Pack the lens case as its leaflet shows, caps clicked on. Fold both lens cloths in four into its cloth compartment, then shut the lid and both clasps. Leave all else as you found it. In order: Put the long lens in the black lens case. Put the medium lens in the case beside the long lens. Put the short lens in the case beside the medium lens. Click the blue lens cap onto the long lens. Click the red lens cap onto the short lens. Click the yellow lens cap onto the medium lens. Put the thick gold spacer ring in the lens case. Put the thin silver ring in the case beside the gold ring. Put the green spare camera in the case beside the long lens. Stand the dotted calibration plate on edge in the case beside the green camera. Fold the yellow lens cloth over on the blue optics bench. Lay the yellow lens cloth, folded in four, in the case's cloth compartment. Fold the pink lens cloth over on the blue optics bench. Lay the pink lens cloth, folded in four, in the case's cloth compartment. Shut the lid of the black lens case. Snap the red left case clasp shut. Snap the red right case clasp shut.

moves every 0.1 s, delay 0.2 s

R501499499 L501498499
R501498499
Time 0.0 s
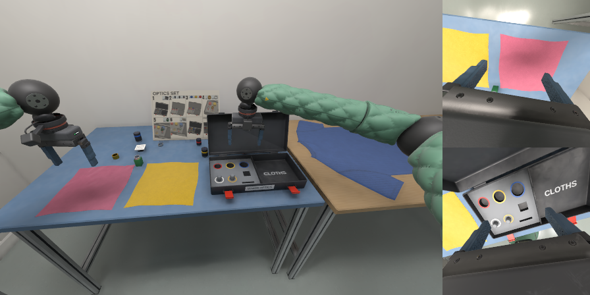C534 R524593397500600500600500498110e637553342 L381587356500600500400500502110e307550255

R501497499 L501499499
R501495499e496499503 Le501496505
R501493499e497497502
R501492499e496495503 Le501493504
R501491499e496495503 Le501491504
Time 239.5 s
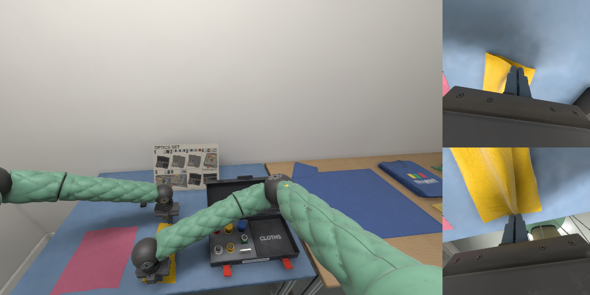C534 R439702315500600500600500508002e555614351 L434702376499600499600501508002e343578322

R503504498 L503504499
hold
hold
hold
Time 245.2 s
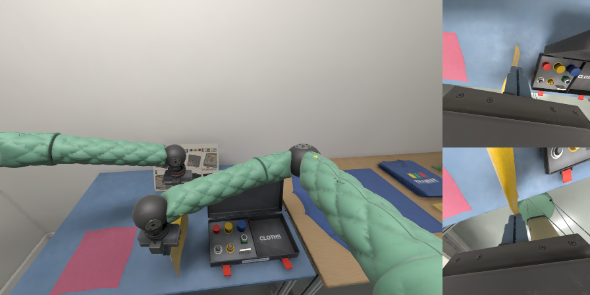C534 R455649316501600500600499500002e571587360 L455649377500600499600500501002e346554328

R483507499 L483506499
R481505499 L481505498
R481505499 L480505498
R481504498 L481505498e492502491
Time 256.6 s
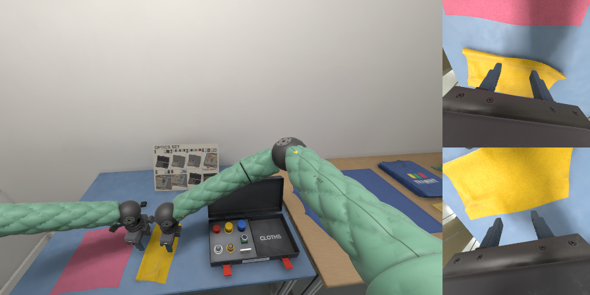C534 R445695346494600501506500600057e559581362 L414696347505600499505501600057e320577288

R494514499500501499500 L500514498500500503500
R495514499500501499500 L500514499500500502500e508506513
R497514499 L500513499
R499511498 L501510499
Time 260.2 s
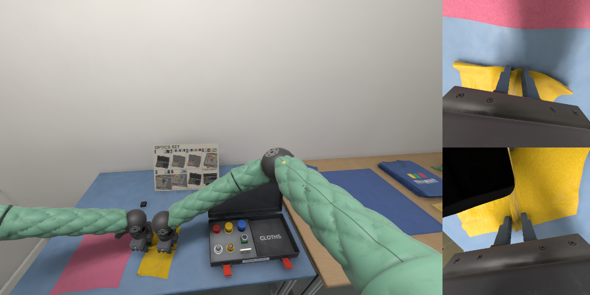C534 R440708346497600500506500600021e551590360 L413708348500600500505500600022e324582294

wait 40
R501500499500500500490 L501500499500500500490
R501500499500500500490
R501500499500500500490
L501500498500500500497
hold
hold
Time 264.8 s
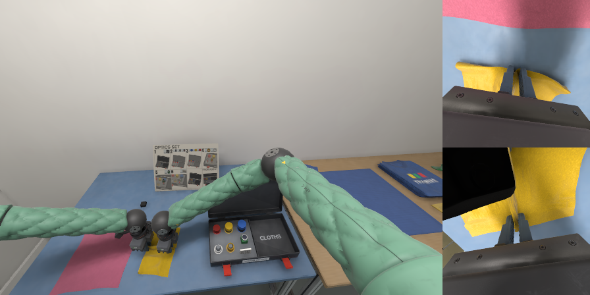C534 R440708346497600500506500600011e551590360 L413708348500600500505500600013e324582294

R501500499501500500495 L500500499500501501495
R501500499500500500495 L500500499500501501495
R502500499500500500500 L501501499500500500500
R502500499
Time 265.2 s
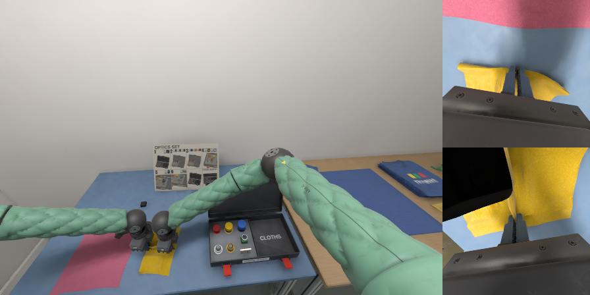C534 R440708346497600500506500600004e551590360 L413708347500600500506500600004e324582294

L500500499
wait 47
R502497499 L501497499
R502494499 L501494499
R501490499 L500489499
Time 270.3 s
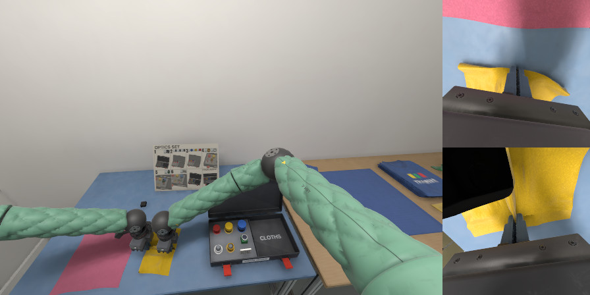C534 R440708346497600500506500600004e551590360 L413708348501600500506500600003e324582294

R501486498 L500486499
R501483499 L500484499
R501483499 L501484498
R501484499 L501484499
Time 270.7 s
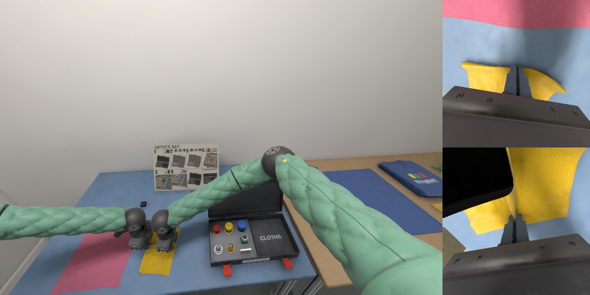C534 R441705345497600500506500600004e552588360 L414705347501600500506500600003e323580292

R501486499 L501485499
R501488499 L500488499
R501492499 L501492499
hold
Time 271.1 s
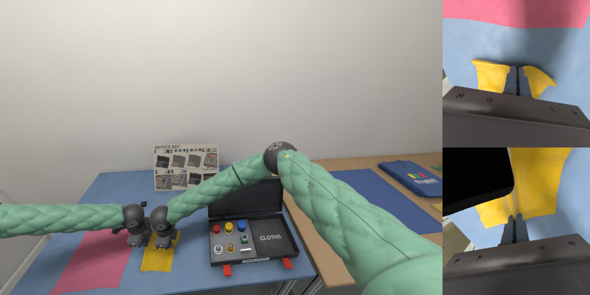C534 R441699346497600501506500600004e553584361 L414699347501600500506500600003e322578291

hold
hold
hold
R501493498 L501493499
R502487498 L501487499
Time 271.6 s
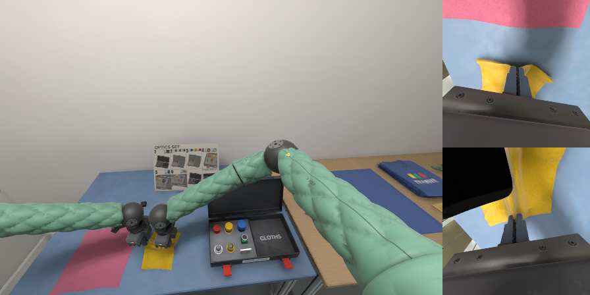C534 R441697346497600500506500600004e553583361 L414697347501600500506500600003e321578290

R502479499 L502479499500501501500e499492501
R503474499500501500500 L502474499e498489500
R503469499 L503470500500501500500
R504467498500501500500 L503467499
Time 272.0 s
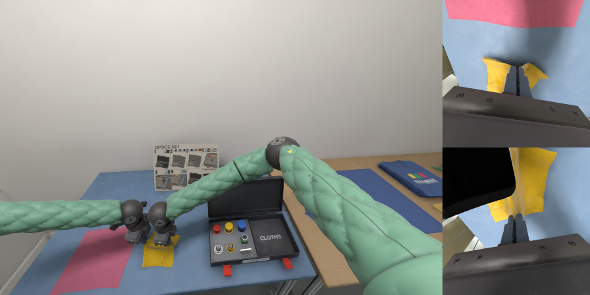C534 R441692346497600500506500600004e554580362 L414691347500600500507500600003e321576289

R504467498500502500500 L504467499500502500500
R506467498500503500500 L506468500
R512472498500504500500 L512472502500504501500
R519477498500506501500 L519476504500506501500
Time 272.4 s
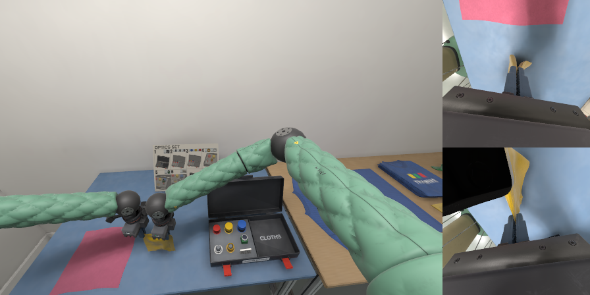C534 R442679346496600501509500600004e557572363 L415679347501600500508500600003e319571286

R525480498500508501500 L526480506500509502500e513497527
R529483497500509501500 L530484506500509502500e516496532
R531484497500510501500 L533484507500510502500
R530485497500510501500 L532485506500510501500
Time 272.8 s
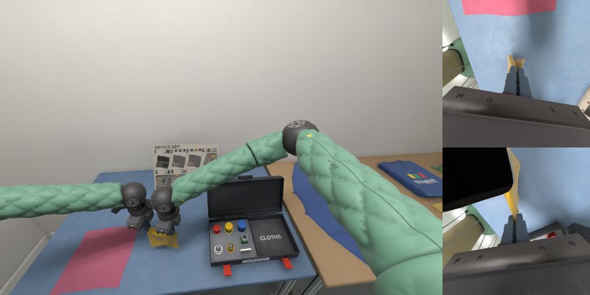C534 R450670345495600501518500598004e566566364 L423670350499600500518500598003e321569291

R529486496500510501500 L532485506500510501500
R529485496501510501500 L531485505501510501500
R530485497501510501500 L533485506501510502500
R530485497500510501500 L533486506501510502500
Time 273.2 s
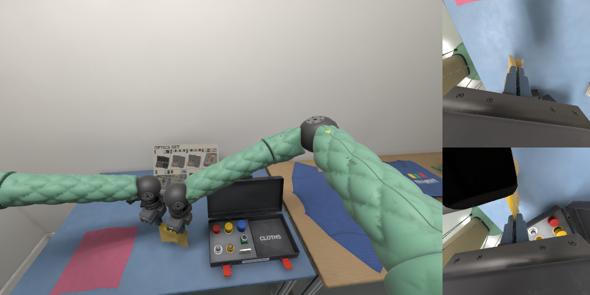C534 R461665344494600502532500595004e578562363 L436664353497600500531501595003e327568303

R530488497500511501500 L534488507500511501500e527497534
R530491497501511501500 L534491506500511501500
R530494496501511501500 L536493507501512502500
R531497496501512502500 L537496506501512502500
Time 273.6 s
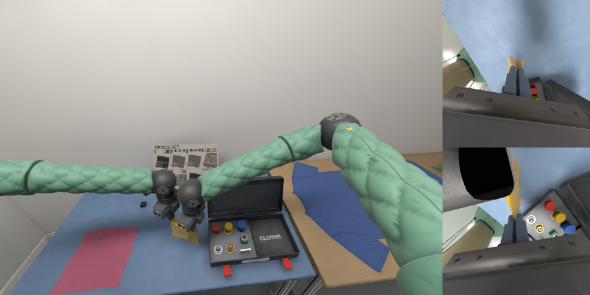C534 R473659343492600504546500589004e591559361 L449659356496600501545501589003e336567316

R531499497501512502500 L537498506501512501500
R531499496501512501500 L537499506502512501500e532501530
R530499496501512501500 L537499506502512501500e536501530
R530499496501512501500 L537499506502512501500e537500529
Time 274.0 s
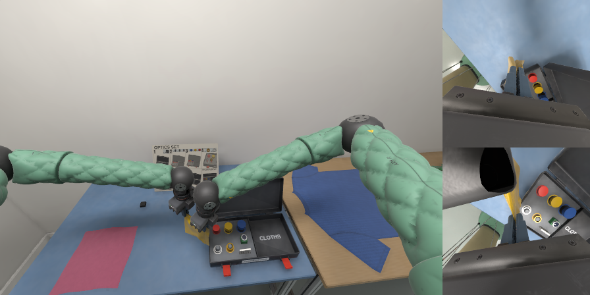C534 R485658342491599507560500580004e605559357 L463658358494600503560501580003e347567329

R530499497501512501500 L538499506501512501500e536502527
R529499497501512501500 L538498506501512501500
R529499497501512501500 L538498505502512501500
R529498498501512501500 L538499505502512501500
